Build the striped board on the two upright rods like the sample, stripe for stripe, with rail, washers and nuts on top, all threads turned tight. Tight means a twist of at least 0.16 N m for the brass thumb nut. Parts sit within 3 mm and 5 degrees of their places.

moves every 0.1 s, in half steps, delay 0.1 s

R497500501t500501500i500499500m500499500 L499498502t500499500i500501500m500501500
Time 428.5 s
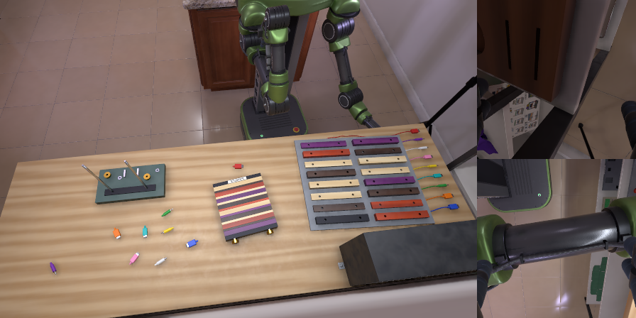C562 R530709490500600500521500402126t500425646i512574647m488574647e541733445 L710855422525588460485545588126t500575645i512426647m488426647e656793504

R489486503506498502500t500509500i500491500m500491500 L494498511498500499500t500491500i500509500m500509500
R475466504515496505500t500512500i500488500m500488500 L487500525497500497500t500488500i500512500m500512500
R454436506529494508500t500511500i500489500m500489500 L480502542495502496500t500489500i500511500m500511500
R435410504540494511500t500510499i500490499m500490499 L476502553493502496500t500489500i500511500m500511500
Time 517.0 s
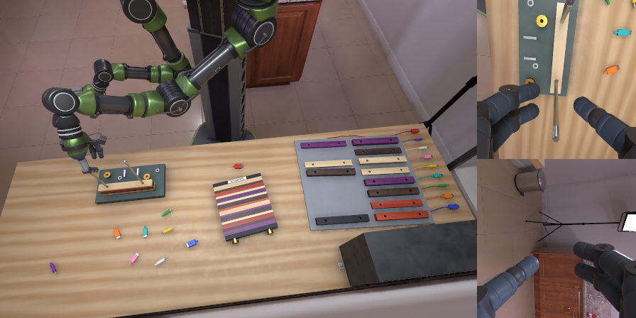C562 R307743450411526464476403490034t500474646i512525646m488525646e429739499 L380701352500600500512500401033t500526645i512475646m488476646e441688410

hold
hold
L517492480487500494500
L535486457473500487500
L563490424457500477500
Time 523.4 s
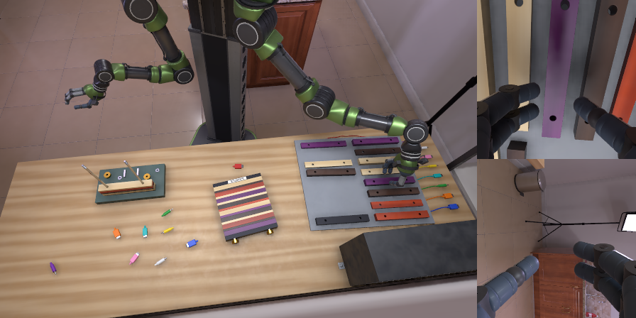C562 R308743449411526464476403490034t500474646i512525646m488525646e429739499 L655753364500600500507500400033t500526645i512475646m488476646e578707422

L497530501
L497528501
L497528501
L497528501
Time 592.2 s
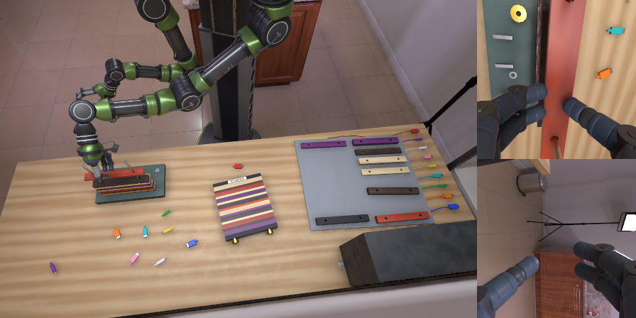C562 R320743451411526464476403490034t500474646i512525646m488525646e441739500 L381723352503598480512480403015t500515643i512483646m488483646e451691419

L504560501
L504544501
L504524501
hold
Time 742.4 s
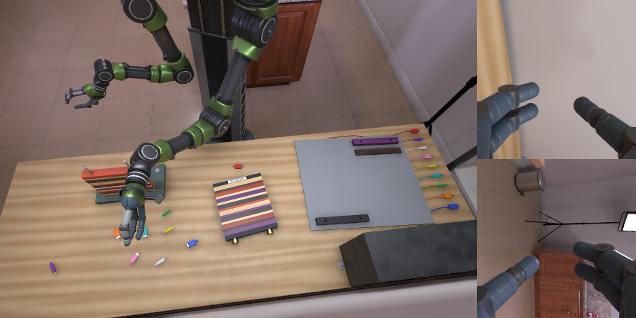C562 R308743450411526464476403490034t500474646i512525646m488525646e429739499 L427695287491545411502411455034t500526645i512474647m488475646e476720409

L674500446465538516500
L673506467476538515500
L656508487485534512500
L635508501492528510500
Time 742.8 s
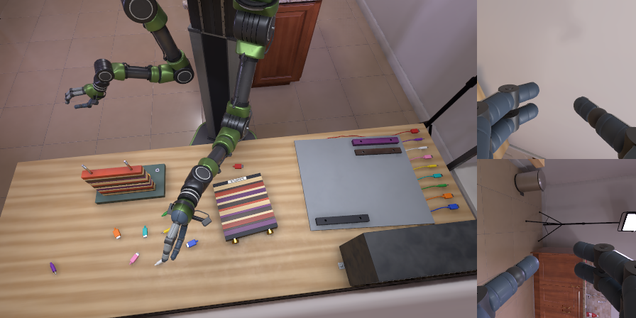C562 R308743450411526464476403490034t500474646i512525646m488525646e429739499 L456695278468525408502404473034t500526645i512474647m488475646e496728411

L617510510497524508500
L621514515504522508500
L640520524508524509500
L662524533511524510500
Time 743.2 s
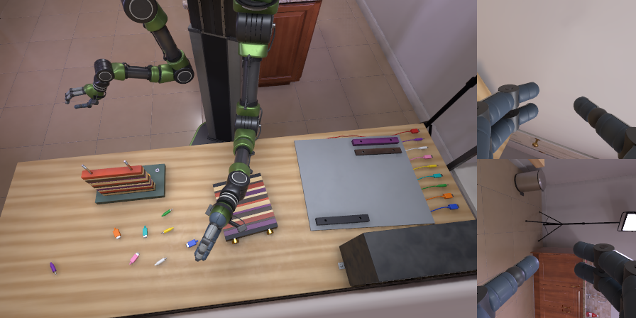C562 R308743450411526464476403490034t500474646i512525646m488525646e429739499 L477698279454522414503403474034t500526645i512474647m488475646e508731413

L673530543514522509500
L674530552516518508500
L670532559521516507500
L666534564523512506500
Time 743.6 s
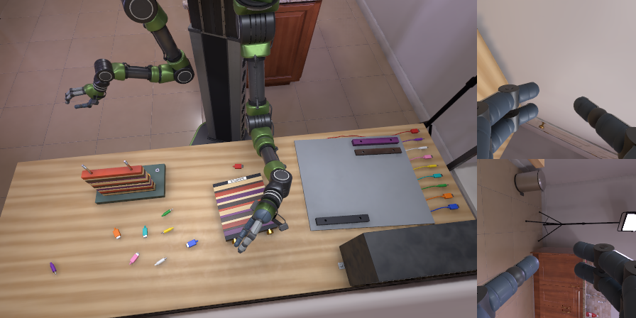C562 R308743450411526464476403490034t500474646i512525646m488525646e429739499 L507703287442526423505406465034t500526645i512474647m488475646e520732416

L665536568525508502500
L661536573527504501500
L660534577528500499500
L657536580528498499500
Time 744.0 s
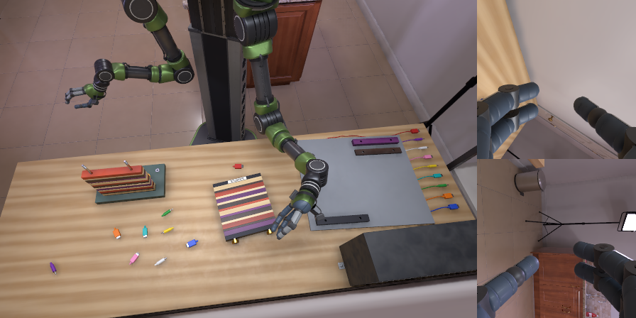C562 R308743450411526464476403490034t500474646i512525646m488525646e429739499 L535710299438536430505413452034t500526645i512474647m488475646e531732419

L655536584528494497500
L652538589531492496500
L650538593532490494500
L647540596532488494500
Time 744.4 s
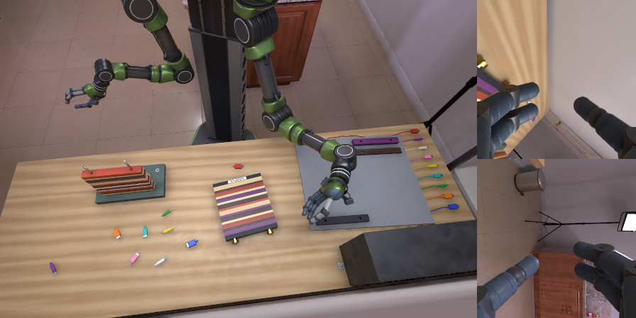C562 R308743450411526464476403490034t500474646i512525646m488525646e429739499 L562717313441548435505422437034t500526645i512474647m488475646e540731423

L645540597530486491500
L641540602532484487500
L638542605534482486500
L635542608535482484500
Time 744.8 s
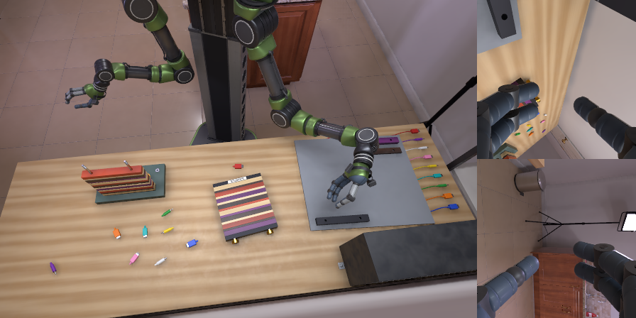C562 R308743450410526464476403490034t500474646i512525646m488525646e429739499 L590726332451565442508437423034t500526645i512474647m488475646e551729428

L631542611535482484500
L628542617535482482500
L624542620537484479500
L621542623537484477500
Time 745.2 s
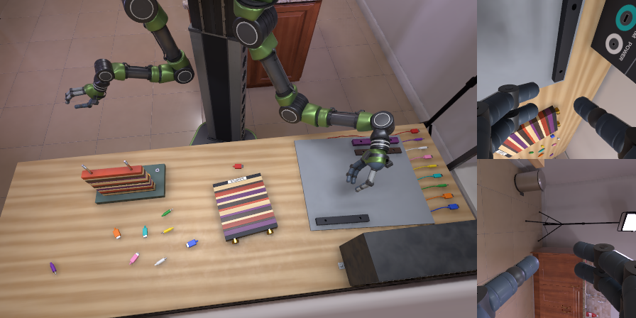C562 R308743450411526464476403490034t500474646i512525646m488525646e429739499 L611733350462578450511451414034t500526645i512474647m488475646e558726431

L618542626538486475500
L612540630539488473500
L609540634542492470500
L603540634544494468500
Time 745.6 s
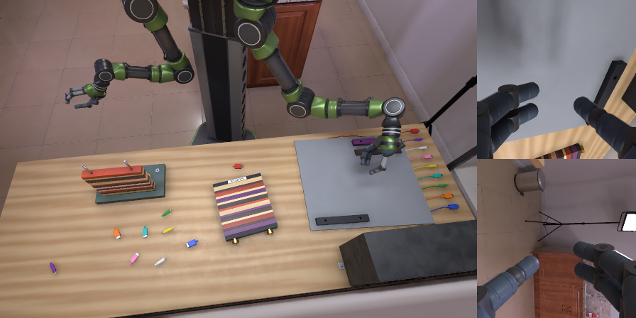C562 R308743450410526464476403490034t500474646i512525646m488525646e429739499 L632741372478592467513469406034t500526645i512474647m488475646e565723436

L598542630546500469500
L585542617543502472500
L564544591535504478500
L541538560525506483500
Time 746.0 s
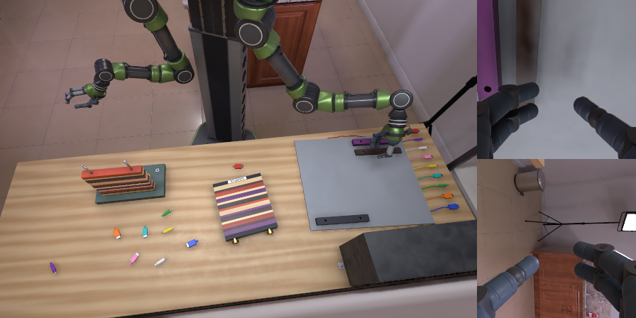C562 R308743450410526464476403490034t500474646i512525646m488525646e429739499 L649749394494600492510493401034t500526645i512474647m488475646e570720439

L520524530
hold
L499502502501500498500
hold
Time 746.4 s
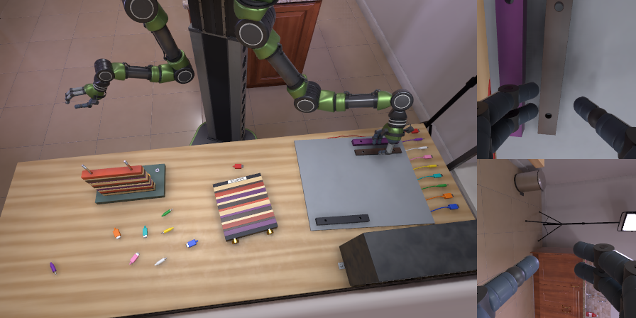C562 R308743450410526464476403490034t500474646i512525646m488525646e429739499 L653753400500600500508500400034t500526645i512474647m488475646e571720440

L497498501
L497500501
L496514505500502500500
L497532509
L496542511
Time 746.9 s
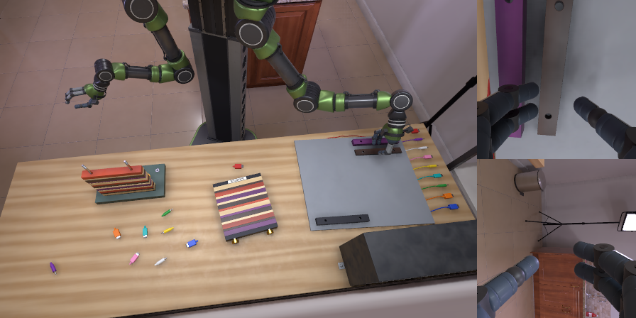C562 R308743450410526464476403490034t500474646i512525646m488525646e429739499 L652755400500600500507500400034t500526645i512474647m488475646e571720441

L497540508
L499536504
L497532501
L497524501
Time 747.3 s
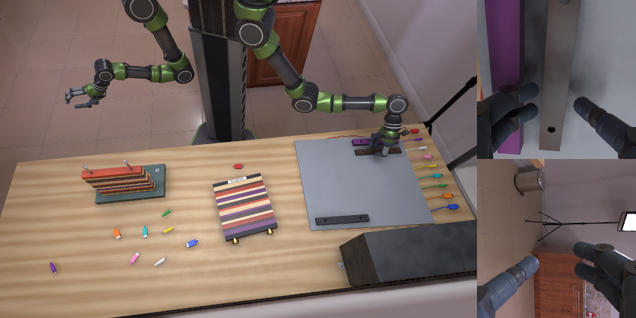C562 R308743450410526464476403490034t500474646i512525646m488525646e429739499 L652761401500600500507500400034t500526645i512474647m488475646e569721441

hold
hold
hold
Lt500497500i500503500m500503500
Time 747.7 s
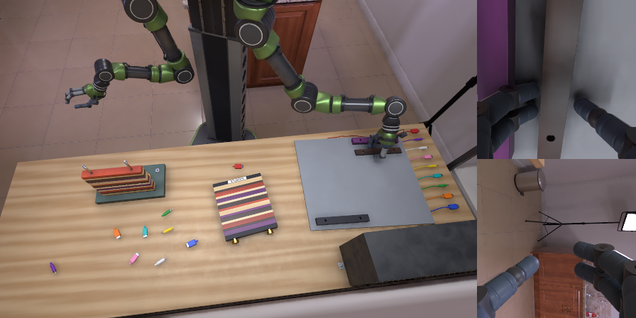C562 R308743450410526464476403490034t500474646i512525646m488525646e429739499 L652764401500600500507500400034t500526645i512475647m488475646e569722441

Lt500495500i500505500m500504500
Lm500504500
Lt500496500i500505500m500504500
Lt500496500i500505500m500504500
Lt500501500i500501500m500504500
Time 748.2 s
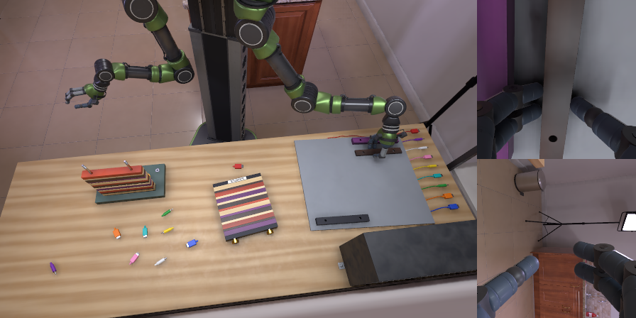C562 R308743450410526464476403490034t500474646i512525646m488525646e429739499 L652764401500600500507500400026t500522645i512479647m488479646e569722441

Lt500495499i500504499
Lt500483493i500513495m500512496
Lt500472486i500521491m500520491
Lt500469484i500524490m500524490
L497498501i500525490m500524490
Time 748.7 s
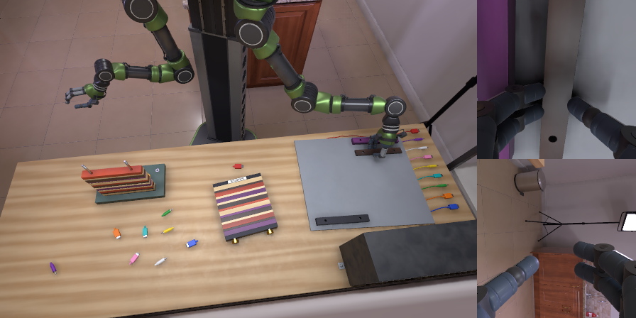C562 R308743450410526464476403490034t500474646i512525646m488525646e429739499 L652764401500600500507500400021t500519644i512481646m488481646e569722441

L498472499t500474487
L494442492496500501500i500522491m500521491
L482408458479502499500t500474486i500520491m500519492
L461392422462504500500
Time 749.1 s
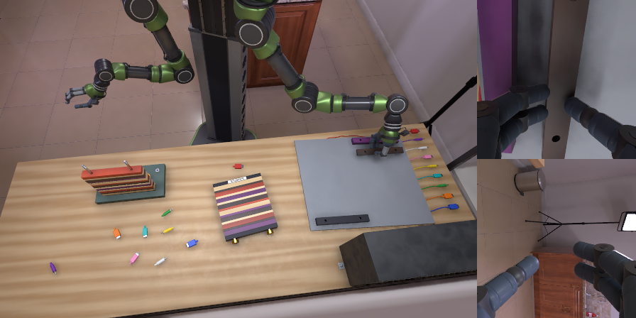C562 R308743450410526464476403490034t500474646i512525646m488525646e429739499 L652758400500600498507498400014t500516643i512485645m488485645e569721441

L440390389449508500500t500473485i500518492m500517493
L427396370446510499500
L419404365444514498500
L410410365446516499500
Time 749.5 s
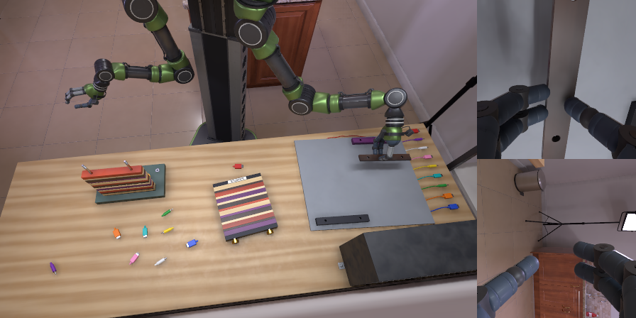C562 R308743450410526464476403490034t500474646i512525646m488525646e429739499 L642740380500595470502470405014t500516643i512485645m488485645e567723439

L403414366448518499500
L398416369450518498500
L393418373452518499500
L388420376452518499500
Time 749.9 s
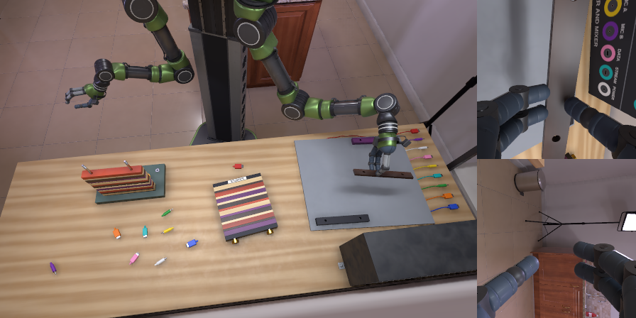C562 R308743450410526464476403490034t500474646i512525646m488525646e429739499 L626725356497582443492443418014t500516643i512485645m488485645e560726436

L383424378454518497500
L377426381456516498500
L374428384457514496500
L371428387459512497500
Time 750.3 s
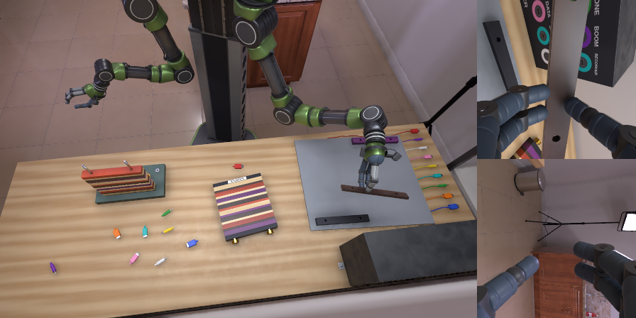C562 R308743450410526464476403490034t500474646i512525646m488525646e429739499 L606712333491565424484424437014t500516643i512485645m488485645e552729431

L366432390459510497500
L362434390461508497500t500472484i500517493
L358436395461504497500
L355440399463500498500
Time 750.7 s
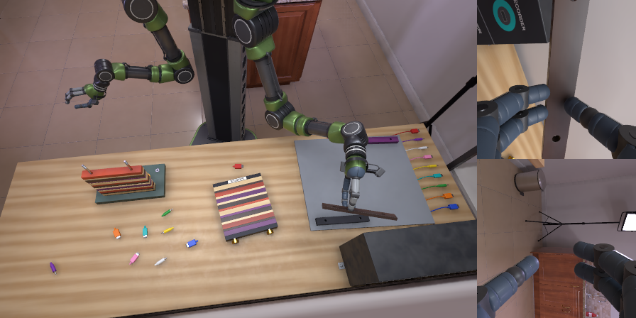C562 R308743450410526464476403490034t500474646i512525646m488525646e429739499 L583700313488546412479412457014t500516643i512485645m488485645e543731426

L351442404465496499500
L346444406466494499500
L339450413469490498500
L333454419471486499500
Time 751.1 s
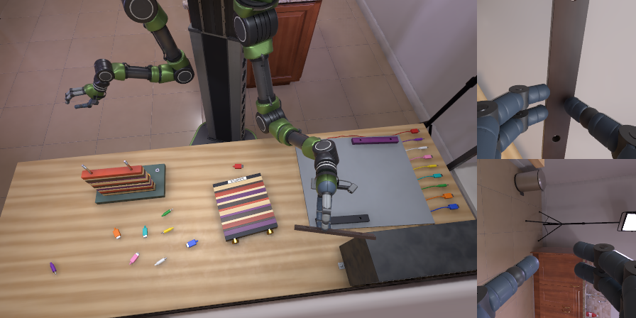C562 R308743450410526464476403490034t500474646i512525646m488525646e429739499 L554688293491525404479405478014t500516643i512485645m488485645e530732420

L327458430475482498500
L324460439479478499500
L317466454485474501500m500516494
L315472468488470504500
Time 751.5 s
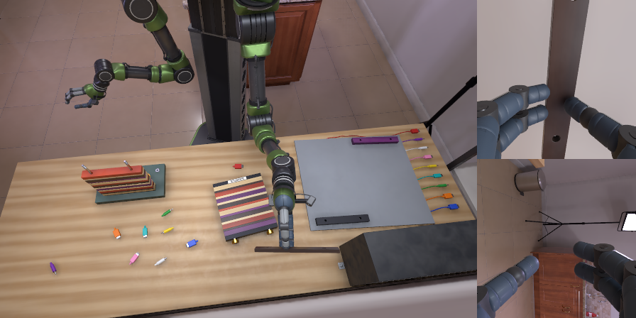C562 R308743450410526464476403490034t500474646i512525646m488525646e429739499 L528682282501513401480403487014t500516643i512485645m488485645e521732416

L325478486494470504500
L344484500500472506500
L355492512508474507500
L346500526515472511500
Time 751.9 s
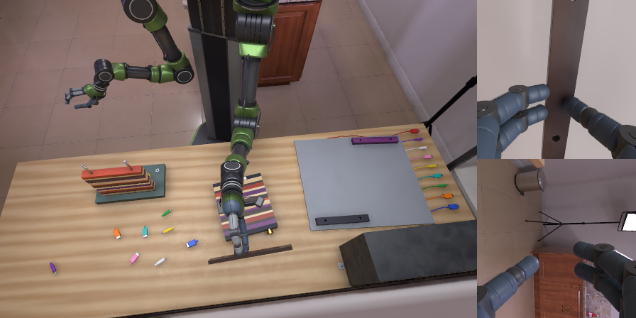C562 R308743450410526464476403490034t500474646i512525646m488525646e429739499 L499679279518511402485402486014t500516643i512485645m488485645e506730412

L332510541523472514500
L324518559530474516500
L326524573537478516500t500472483
L334530586544482519500
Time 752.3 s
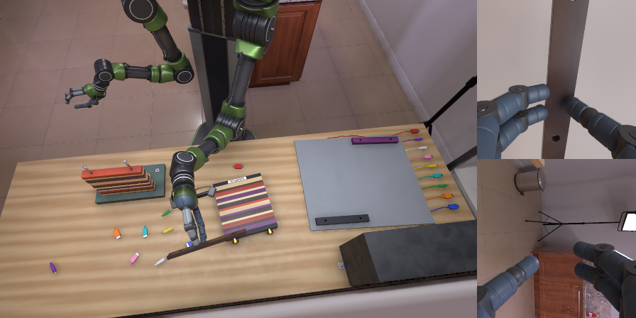C562 R308743450410526464476403490034t500474646i512525646m488525646e429739499 L470682285532526409496404472014t500516643i512485645m488485645e490725409

L342532595550488521500
L347532603554492522500
L352532609556498521500
L356528614558504522500
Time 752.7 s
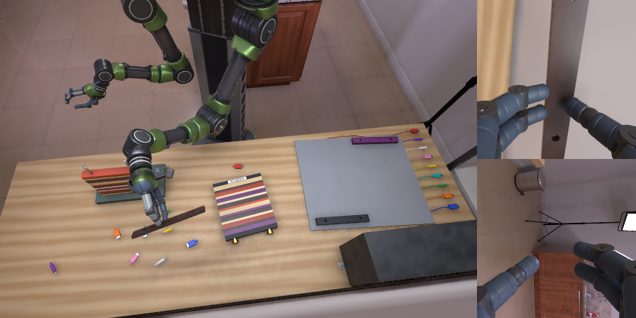C562 R308743450410526464476403490034t500474646i512525646m488525646e429739499 L442688302533554423510417446015t500516643i512484645m488484645e473718409

L363524619560508522500
L368514624559512524500
L371506628559516524500
L377496629558518523500
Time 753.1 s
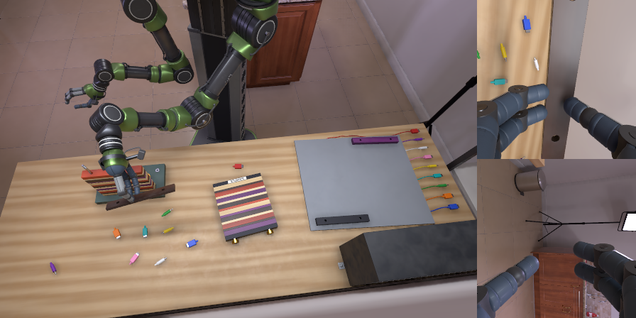C562 R307743450411526464476403490034t500474646i512525646m488525646e429739499 L417693322521581445516442420015t500516643i512484645m488484645e459709411

L389492625552518522500
L408490606540516518500
L432492578529512514500
L462494544516506508500
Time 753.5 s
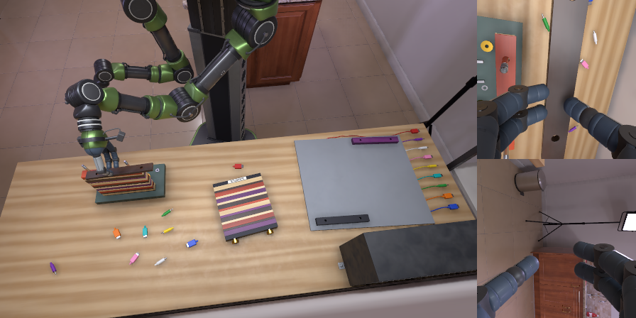C562 R307743450411526464476403490034t500474646i512525646m488525646e429739499 L397692343506595469512469406015t500516643i512484645m488484645e448700414

hold
L498498506
hold
Lt500472483i500517494
hold
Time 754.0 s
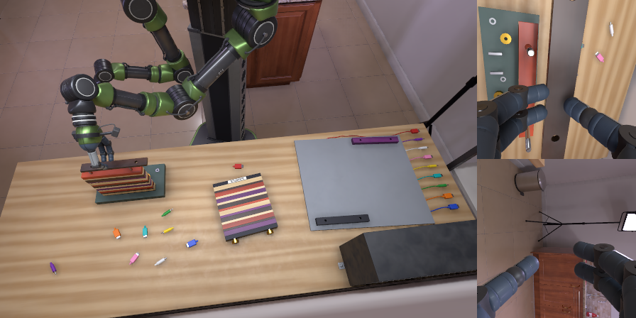C562 R308743450411526464476403490034t500474646i512525646m488525646e429739500 L394692347504597474512474404015t500516643i512484645m488484645e446698414

L491500508
L470506515
L450512523497500501500
L435514529
